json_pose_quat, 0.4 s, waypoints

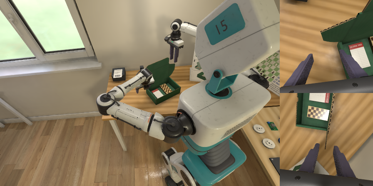R 580 -165 993, -3 1 -100, 100 3 -3, 40. L 523 149 874, 42 -5 -90, -9 -100 1, 75. Base. Camera -159 433 1648, 63 -24 -74, -45 -89 -9
{"right": {"position": [0.580, -0.165, 0.993], "rotation": [0.011, -0.695, -0.719, 0.007], "gripper": 0.040}, "left": {"position": [0.523, 0.149, 0.874], "rotation": [0.014, 0.975, -0.041, 0.218], "gripper": 0.075}, "base": [0.000, 0.000, 0.000]}

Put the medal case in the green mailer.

{"left": {"position": [0.558, 0.245, 0.871], "rotation": [0.024, 0.968, -0.082, 0.236]}}
